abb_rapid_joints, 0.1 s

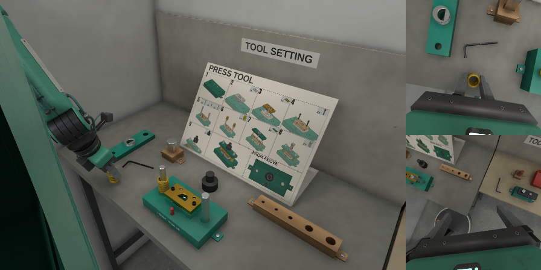R joints 25 36 -31 135 -130 101 11, 453 -153 300, 29 30 -91, 73 -69 0, 110. L joints 6 90 -77 115 -3 -31 -71, 259 530 34, 34 10 -93, 29 -96 0, 28. Torso joints 864. Base. Camera 150 -91 555, 47 68 -56, 82 -57 0
T_ROB_R: MoveAbsJ [24.9,36.1,-30.6,135.1,-130.1,101.2,11.4], vmax, fine, tool0;
T_ROB_R: g_MoveTo 110.0;
T_ROB_L: MoveAbsJ [5.5,89.9,-77.0,115.4,-3.4,-31.2,-71.4], vmax, fine, tool0;
T_ROB_L: g_MoveTo 28.0;
Set_torso [864.0];
Set_base [0.0,0.0,0.0];

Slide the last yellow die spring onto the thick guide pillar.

T_ROB_R: MoveAbsJ [24.8,36.2,-30.6,135.1,-130.0,101.1,11.4], vmax, fine, tool0;
T_ROB_L: MoveAbsJ [5.6,91.4,-76.8,117.2,-2.9,-31.6,-71.5], vmax, fine, tool0;
T_ROB_L: g_MoveTo 14.0;
Set_base [0.0,0.1,0.0];
